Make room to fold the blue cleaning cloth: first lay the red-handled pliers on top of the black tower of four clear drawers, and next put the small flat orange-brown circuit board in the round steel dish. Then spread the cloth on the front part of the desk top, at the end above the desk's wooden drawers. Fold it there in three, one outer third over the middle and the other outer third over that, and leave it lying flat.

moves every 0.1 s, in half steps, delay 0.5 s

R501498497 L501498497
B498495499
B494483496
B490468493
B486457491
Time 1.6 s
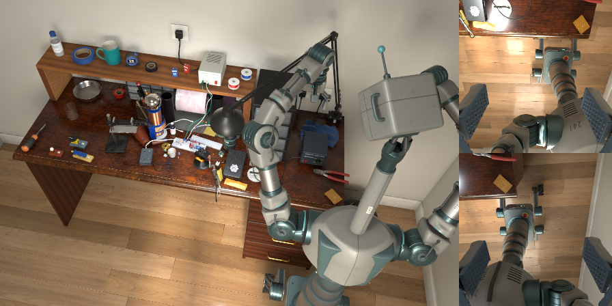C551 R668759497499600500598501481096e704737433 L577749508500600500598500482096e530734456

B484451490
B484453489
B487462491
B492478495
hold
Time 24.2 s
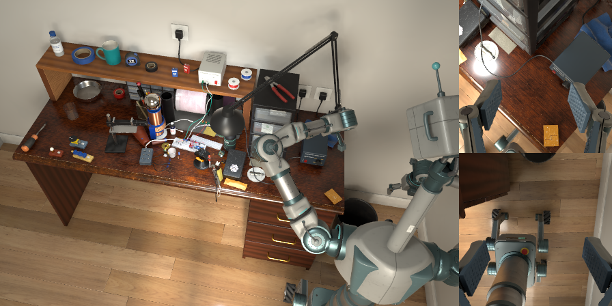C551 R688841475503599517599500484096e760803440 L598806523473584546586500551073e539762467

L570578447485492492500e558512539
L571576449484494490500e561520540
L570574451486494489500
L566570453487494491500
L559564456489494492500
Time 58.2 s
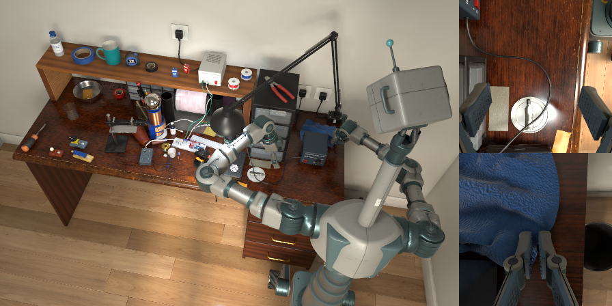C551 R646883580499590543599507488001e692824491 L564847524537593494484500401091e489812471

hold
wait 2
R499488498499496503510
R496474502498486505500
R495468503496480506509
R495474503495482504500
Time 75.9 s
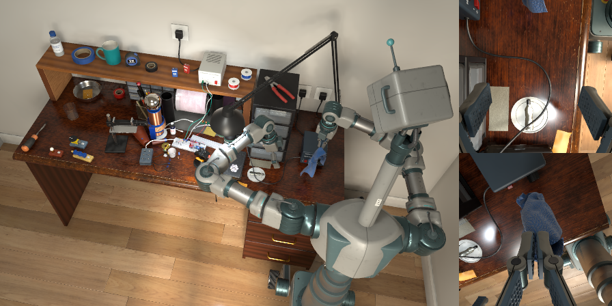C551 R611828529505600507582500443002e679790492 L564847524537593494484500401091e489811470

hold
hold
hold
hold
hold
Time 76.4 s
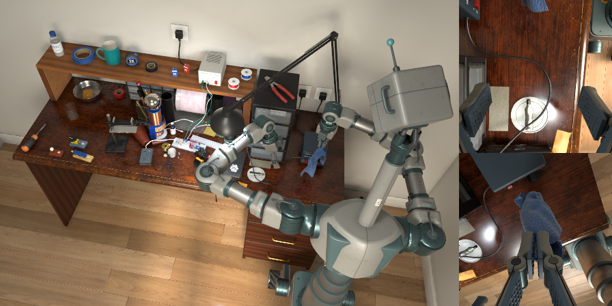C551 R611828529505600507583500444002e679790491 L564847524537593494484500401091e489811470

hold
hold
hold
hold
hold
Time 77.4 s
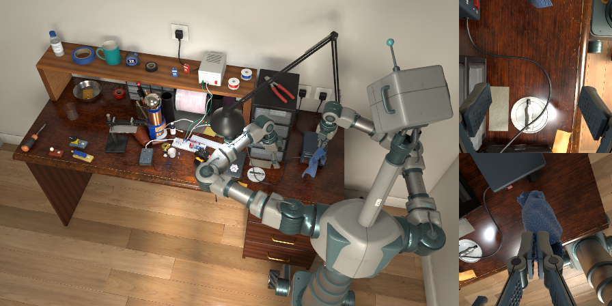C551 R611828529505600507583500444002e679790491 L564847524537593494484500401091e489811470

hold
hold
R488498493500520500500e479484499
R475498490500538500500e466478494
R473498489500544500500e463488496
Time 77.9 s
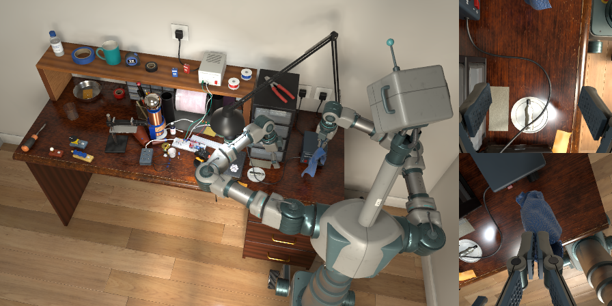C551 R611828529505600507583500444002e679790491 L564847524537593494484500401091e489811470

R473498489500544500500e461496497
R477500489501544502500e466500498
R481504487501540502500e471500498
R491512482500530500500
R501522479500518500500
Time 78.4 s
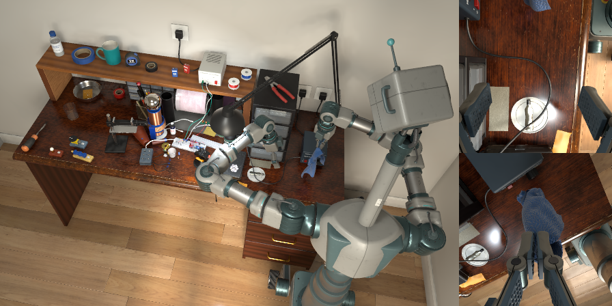C551 R608828529506600507574500432002e676787491 L564847524537593494484500401091e489811470

R512530474501510502500
R521536470501506502500
R529538464498500501500
R531542459498494501500
R533544458500488500500
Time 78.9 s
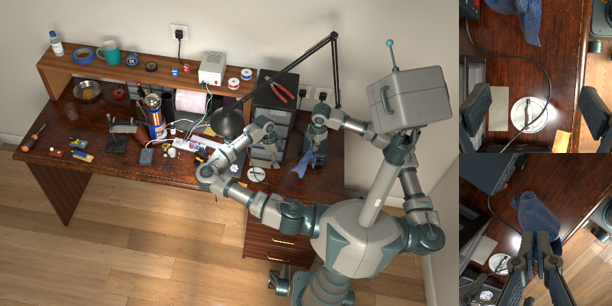C551 R602830526508600504544500410002e670787490 L564848524537593494484500401091e489812471

R533546458500484500500
R533546458499482498500
R533546458499480498500
R529546459498478501500
R529546462498478501500
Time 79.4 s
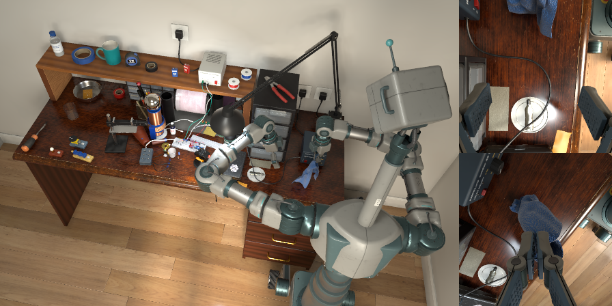C551 R607841517508600504541500409002e680792492 L564847524537593494484500401091e490812471

R528546465500478500500
R525546468500478500500e524520495
R519546471500480500500e518524496
R517542474500482500500e516538497
R515542480499484498500e510542498
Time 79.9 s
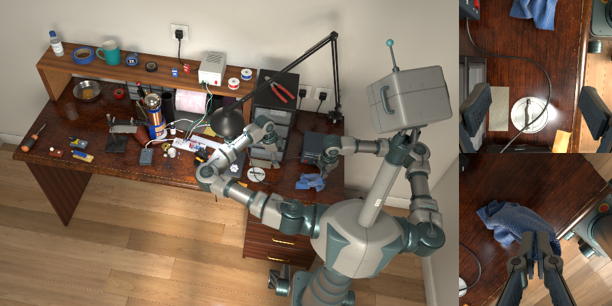C551 R616855506507600505557500418002e691800492 L564847524537593494484500401091e489812471

R512540488499486498500e510530498
R510538489500486500500
R507532488500488500500
R505518491
R503504496500498500500
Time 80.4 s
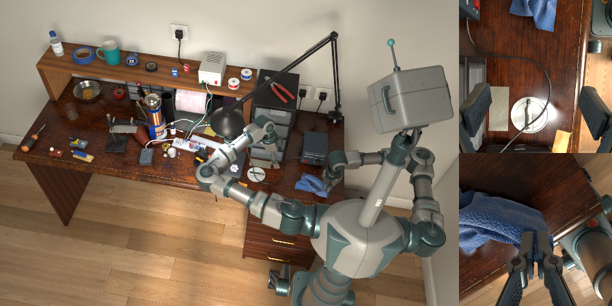C551 R621868498506600507572501430002e698808491 L564847524537593494484500401091e489811470

hold
hold
R502496499500500500520
hold
hold
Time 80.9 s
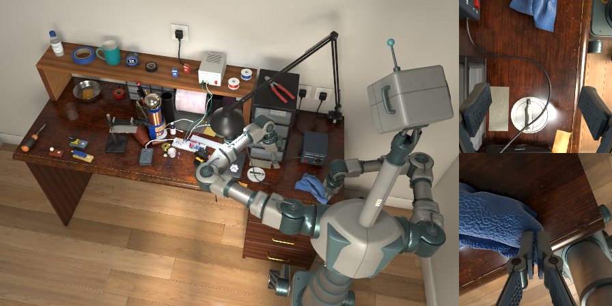C551 R624878496506600507579500439002e700814490 L564847524537593494484500401091e489811470

hold
hold
hold
R502488499501492502500 L503500496500498504500
R503468501499480503500 L506504490500496509500
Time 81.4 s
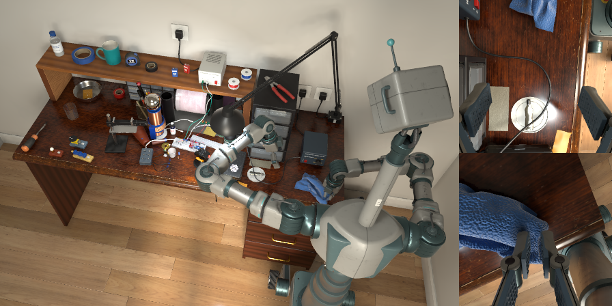C551 R624878496506600507579500439019e700814490 L564847524537593494484500401091e489811470

R503456505495470503500 L509508487500494513500
R501458511495462503500 L509508487500492513500
R497466517496454500510 L509510487501490515497
R495476522495446498500 L508512485501490515497
R493482528494438496518 L510512484500490518500
R492486530494436496500 L510512484500488518500
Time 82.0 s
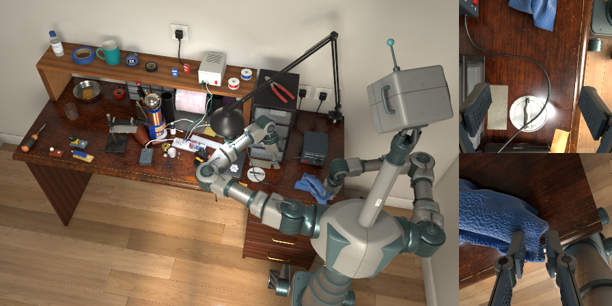C551 R624875496504600507583500445022e701812490 L564848523534594495485500401091e490811471

R492488530494436496508e478490506 L512514483500488518500
R492488530494436496500e474488506 L512514483500488520500
R490488531494436496508 L512512483500490520496
R492488530494436496500 L509512482500490518500
R492488530495436498509 L509514482500488518500
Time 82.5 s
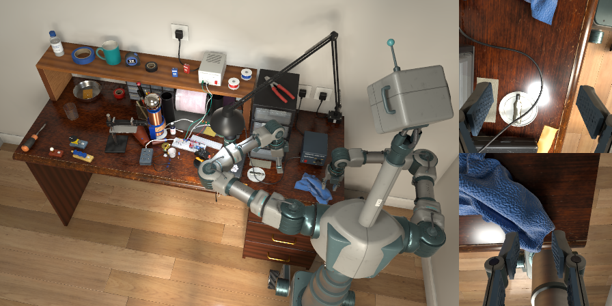C551 R623868501502600503598498482036e700808490 L566852520523597497494498400088e492812475

R493486532495436498500 L510512484500488518500
R493486532494436496509 L511510486499490516497
R491488533496436495500 L509508487500492513500
R490488531496438495508 L507508488501494511500
R491488528495440498500e466490503 L506506488501494511500
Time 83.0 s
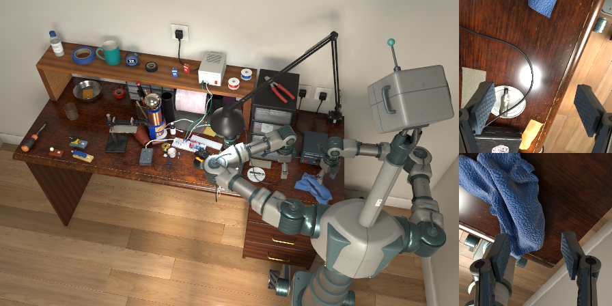C551 R620865511506600497588496548056e694806492 L569857516504600498506498400084e497813481

R496490520497454499500 L505504491500496509500
R500494509499478498500 L505500496500498504500
hold
hold
hold
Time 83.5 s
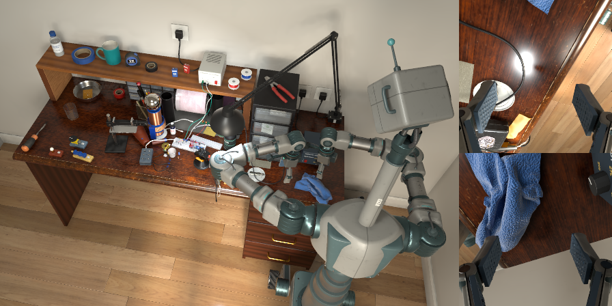C551 R617862521512599496545499589079e685805493 L571860513490599498516500401081e503814487

R484512499505510511484
R463530502510520522460
R449546504514528529460
R442550508514532533460
R452548505512528530477
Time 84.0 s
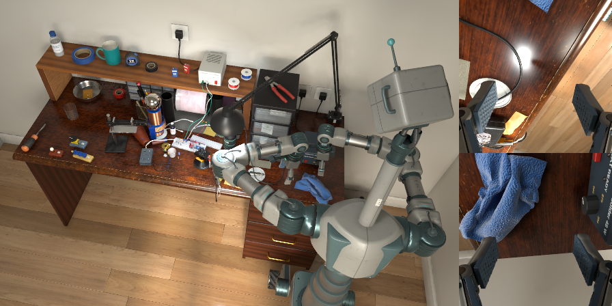C551 R617861524514599496525500597080e682804493 L572861512486599498518500402081e504814489

R469542504510520522500
R483538501506510513500
R495536498502504504500e493520499
R499534498e493516499
R500530500e496516497
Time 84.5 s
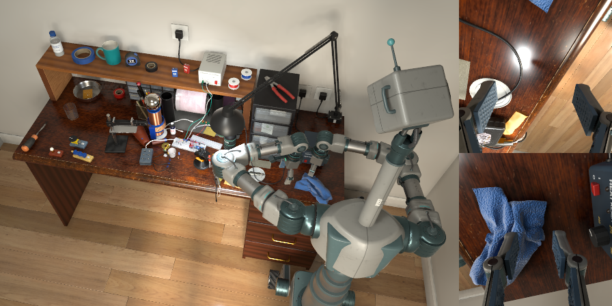C551 R606871525494600504544499590027e683812493 L572861512486599498518500402081e504814489

R501518497
hold
R504508498 L502498499
R504508498500500500490
R504508498500500500490
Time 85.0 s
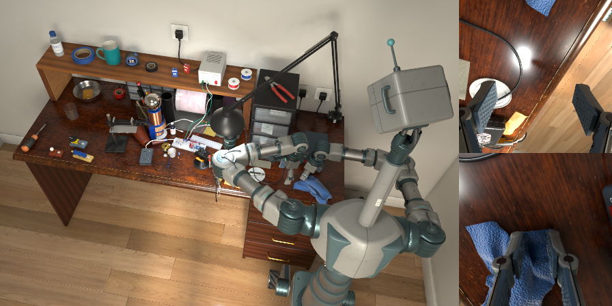C551 R601882526485598510552500585025e683819492 L572861512486599498518500402081e504815489

R504508498500500500490
R504508500502500499492
R504508500502500499493
hold
R504506500500500500495
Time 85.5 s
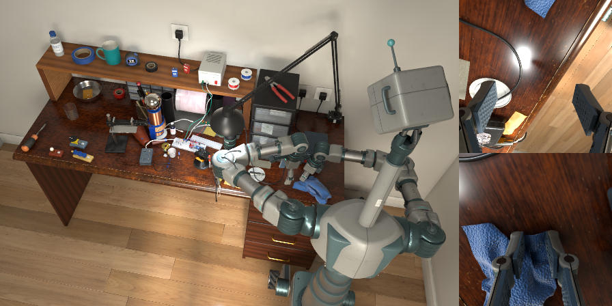C551 R601883526485598509552500585023e683820492 L572861512486599498518500402081e504815489

hold
hold
hold
hold
hold
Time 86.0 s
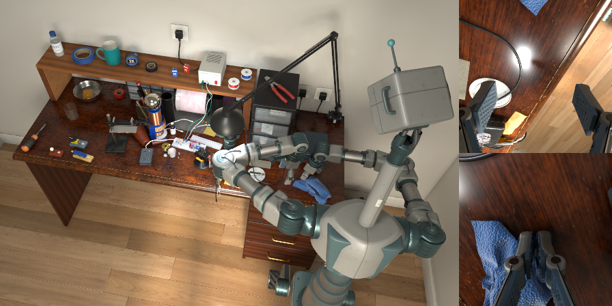C551 R601884526484598510552500585005e683820492 L572861512486599498518500402081e504815489

hold
R502506499
hold
hold
R507494501501504497500 L512502501502484495493
R514482502501508497500 L524508504505468491487
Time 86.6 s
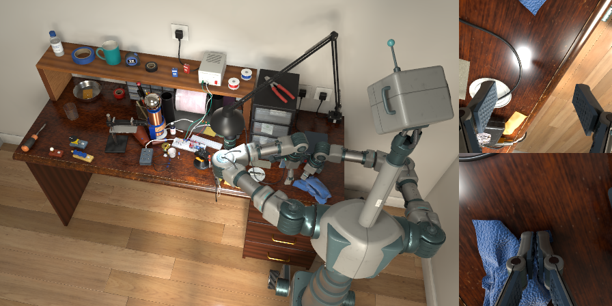C551 R601884526484598509552500585002e684820492 L572861512486599498518500402081e504815489

R517474503500510500500 L528510507506464490500
R521472503500512500500 L529508506507464488490
R525476501500516500500 L529508506507462488500
R528482502500518500500 L529510504506462488494e503504501
R531488505498520501500 L528510507506464490500
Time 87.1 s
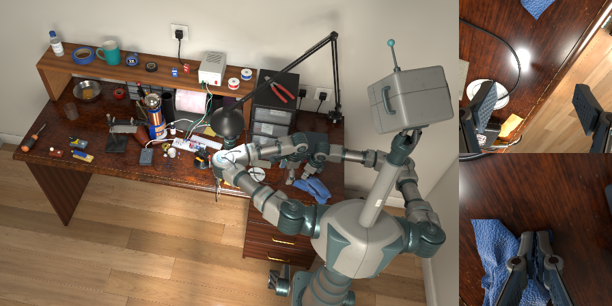C551 R602883526485598510554499584002e684820492 L573862512489599498526501403078e504815489

R531492505498520501500 L528508507508464489494
R531496505500520500500 L527510505507464488500
R529494504500518500500 L524508504506468488500
R518494500500512500500 L514504502504480494500
R506496499
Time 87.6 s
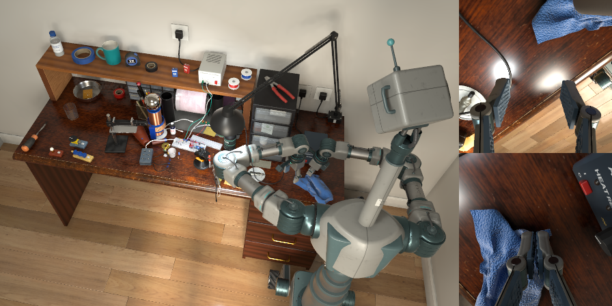C551 R607878528487598512564499577002e689817492 L580865515499600501555502417056e506817490

hold
hold
L511508504504506498490
L522522509506510495478
L527530511507512492500
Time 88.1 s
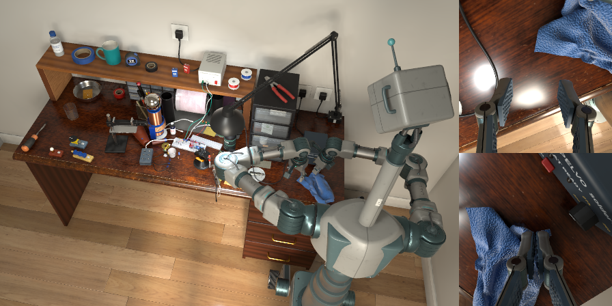C551 R614877529488598513576500565002e694817491 L586868517507599508577500436050e507820490

L525530510508512494491
L519528507506510495500
L515526504
L511526504502502499500
L507526501
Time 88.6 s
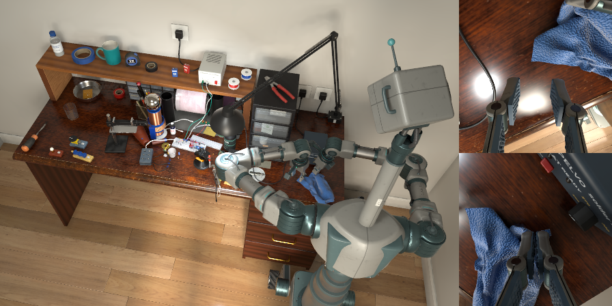C551 R614877529489598513576500565002e694817491 L589872518510599510574500433028e508821491

L504526500
L504522498
L504512498
hold
hold
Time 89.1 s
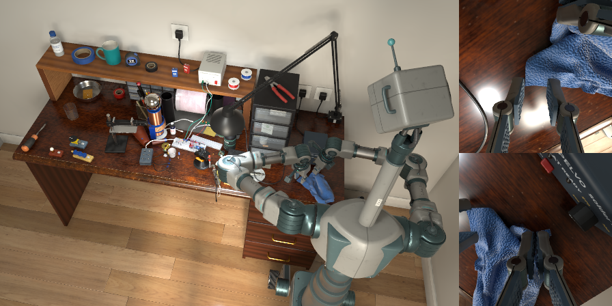C551 R614877529489598513576500565002e694817491 L593879520513598513570500428025e510826491

L501508497500500500490
L501508497500500500490
L503508496500500500490
L503508496499500498492
L501508497497500499494
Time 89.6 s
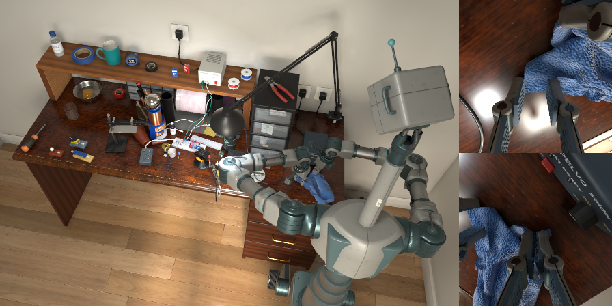C551 R614877529489598514576500565002e694817491 L594883521513598514570500428025e510828491

hold
L501506497500500500495
hold
hold
hold
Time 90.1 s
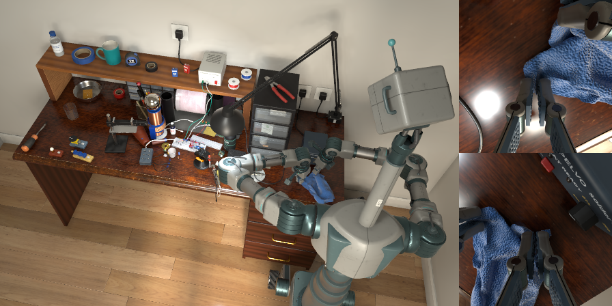C551 R614877529489598513576500565002e694817491 L594883521514598514570500428006e510828491

hold
hold
R506484495500508500500 L497488499498506501500
R510470493500516500500 L495470498498512501500
R514462491500518500500 L496456500500514500500
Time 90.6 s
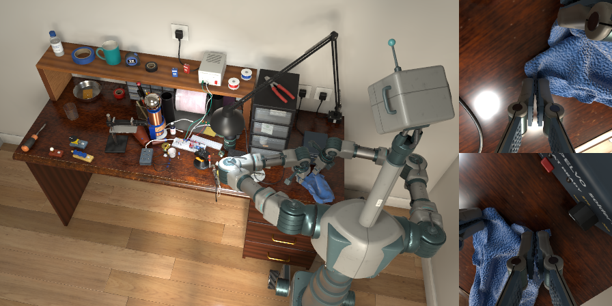C551 R614877529489598513576500565002e694817491 L594883521514598514570500428002e510828491

R514462487500520500500 L495450498500516500500
R515458489500522500500 L496450500500520500500e495472503
R515454489500524500500 L496448502501522502500
R515452489500526500500e504470500 L496446506501528502500
R515450490500528500500 L495444509498532501500
R514448491498528501500 L495442509498534501500
